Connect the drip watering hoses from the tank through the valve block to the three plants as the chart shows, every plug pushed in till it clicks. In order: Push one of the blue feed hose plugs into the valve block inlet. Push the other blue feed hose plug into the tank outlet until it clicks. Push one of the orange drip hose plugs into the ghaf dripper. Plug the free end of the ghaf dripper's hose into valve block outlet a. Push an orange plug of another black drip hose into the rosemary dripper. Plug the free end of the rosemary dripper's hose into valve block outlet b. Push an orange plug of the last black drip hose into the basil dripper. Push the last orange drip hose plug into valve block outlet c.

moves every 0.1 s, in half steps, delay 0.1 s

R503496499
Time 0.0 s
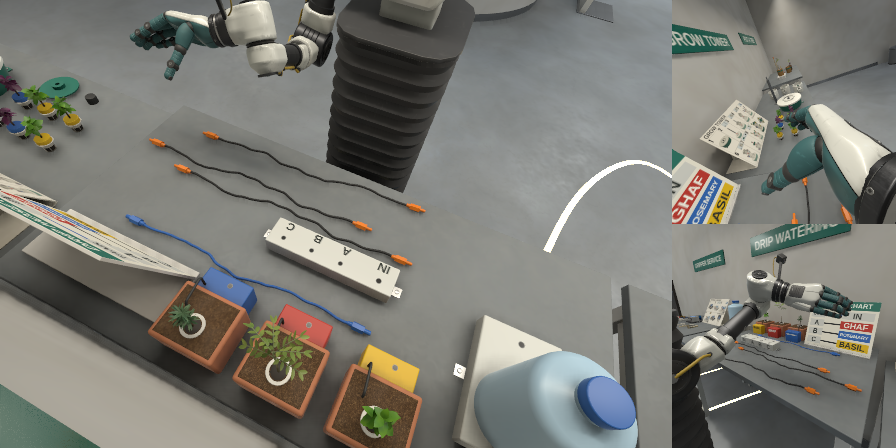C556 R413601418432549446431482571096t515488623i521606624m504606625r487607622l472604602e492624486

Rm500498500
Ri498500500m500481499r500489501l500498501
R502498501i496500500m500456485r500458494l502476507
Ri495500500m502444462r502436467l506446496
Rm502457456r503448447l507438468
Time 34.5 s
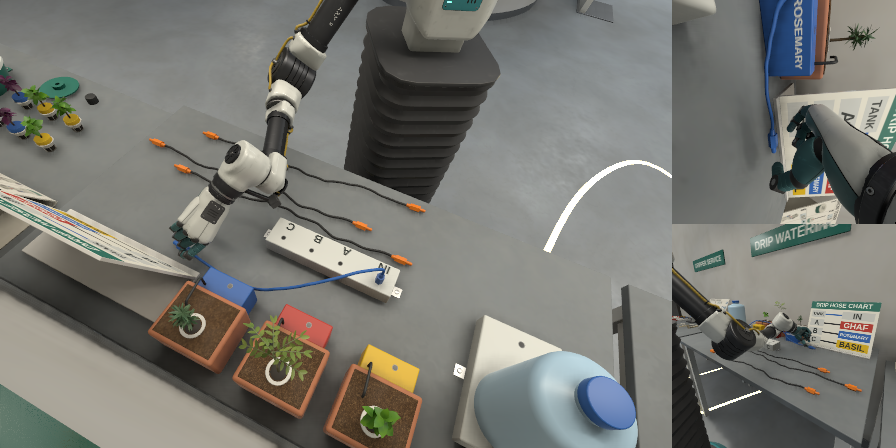C556 R430661346431572505493500400035t515512611i515581612m506543575r490540566l479539560e480621446

R483506507496444499500
R484506505496448499500
R486508504496458499500
R489510501498470499500
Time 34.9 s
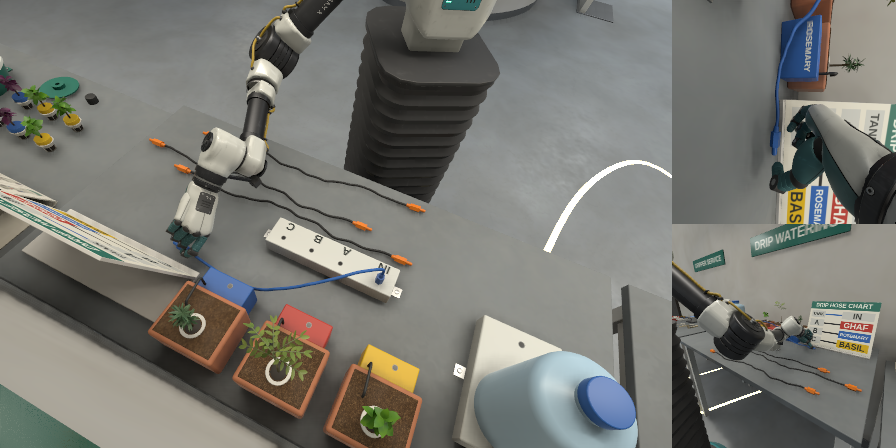C556 R426663346435572477530498405035t515512611i515581612m506543575r490540566l479539560e469613455

R494512500500478500500
R498514499500482500500
R503512509499490502500
R510506520
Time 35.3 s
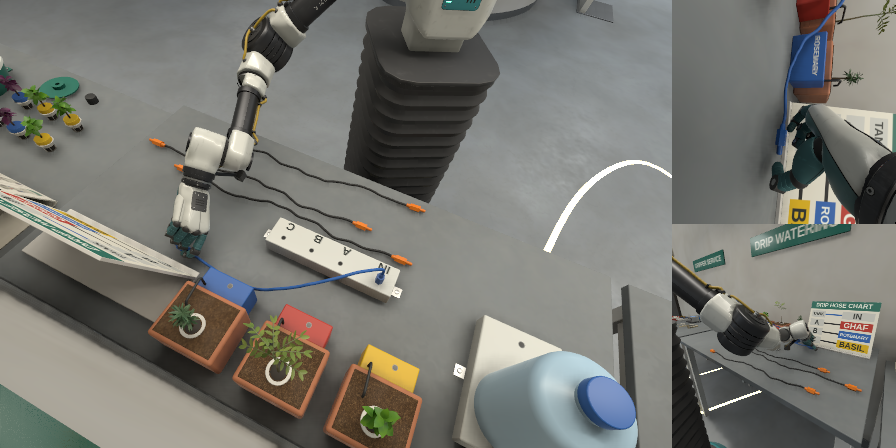C556 R425667345440572465547497412035t515512611i515581612m506543575r490540566l479539560e466610456

R515502530501504504500
R519496532501508504500
R521490526501514504500
R518484516499520508500
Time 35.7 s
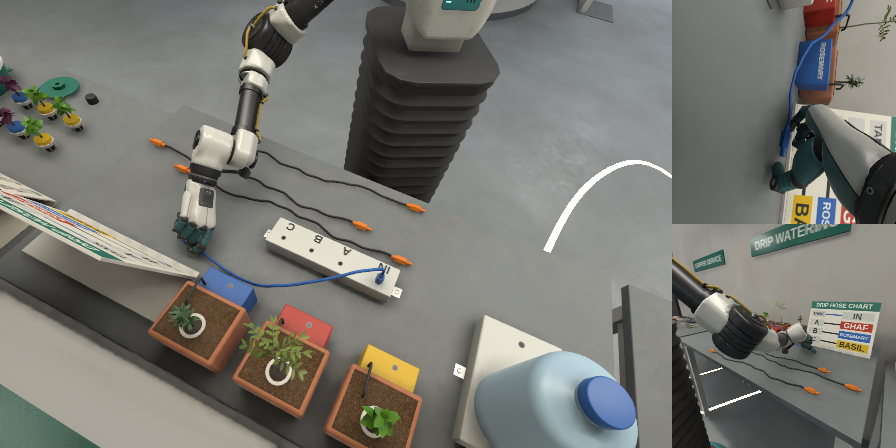C556 R427668350438570466546498411035t515513611i515581612m506543575r490540566l479539560e466610461

R519474500499532510500
R520466485500544513500
R521466475498550514500
R521478473498548512500
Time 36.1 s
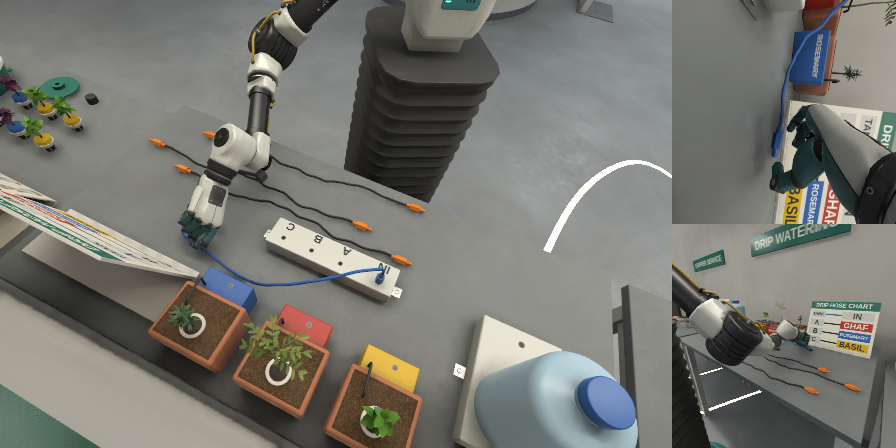C556 R430663352427566481525500403035t515513611i515581612m506543575r490540566l479539560e470615461

R520486479499538508500
R513490485500524506500
hold
hold
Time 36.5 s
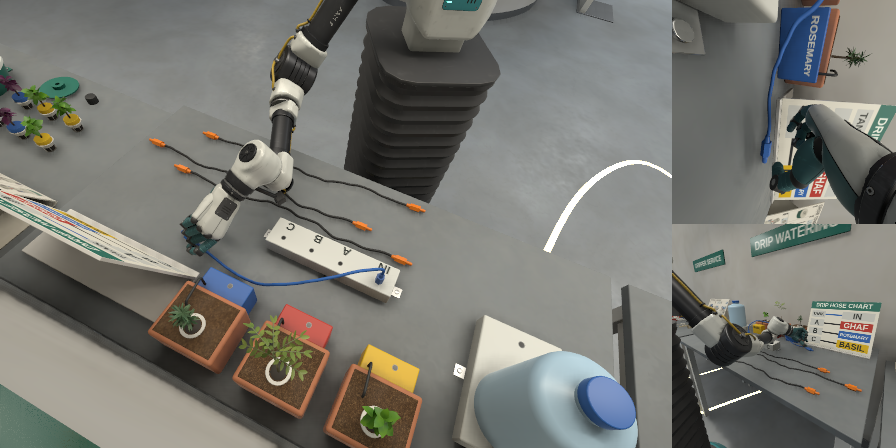C556 R433660348421561501498500400035t515513611i515581612m506543575r490540566l479539560e483624450

R501498503
hold
Rt501505496i501494496
Rt502512496i502488496
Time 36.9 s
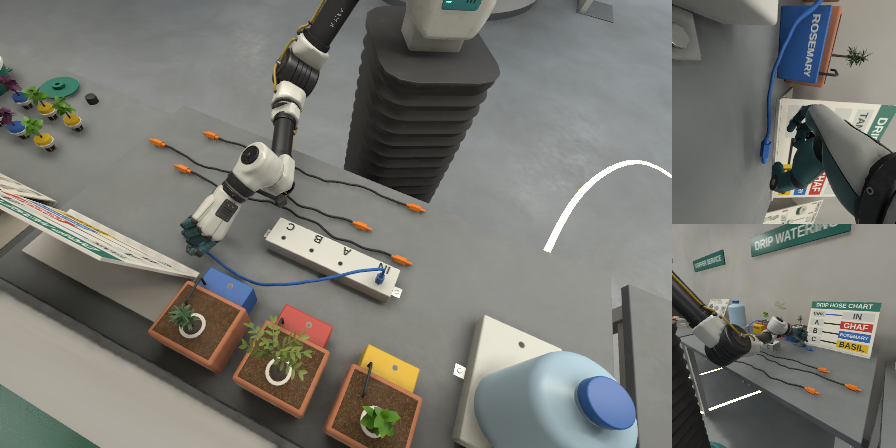C556 R433660348420560502497500400035t515513611i515581612m506543575r490540566l479539560e484624449

Ri502489497
R502496501500502500500t500504499i500500499
Rt500505498i501496498m500500498r500501498l500500499
Rt500500499i500498500m500500499r500501500l501500500
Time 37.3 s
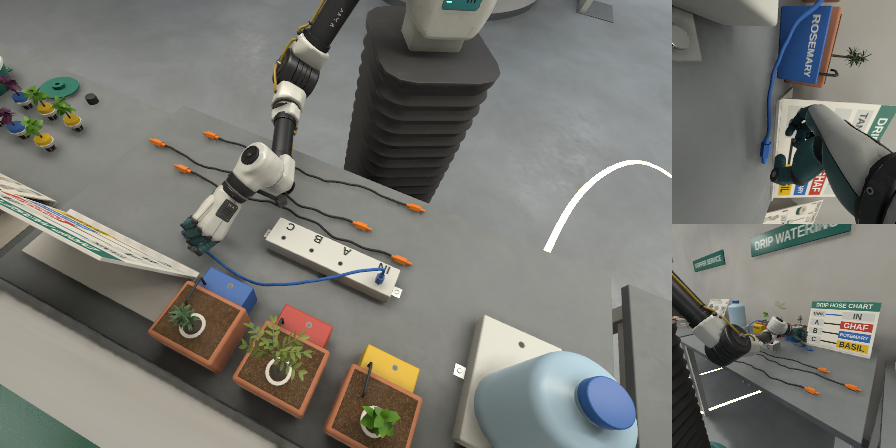C556 R433660348420560502497500400019t517523607i517571608m506543575r490540566l479539560e484624449

hold
Rt500499500i500499500r500500501
Rt500507498i501493497m500500498r500500498l500500498
Rt500502500i500497499m500500501r500499500l499500500
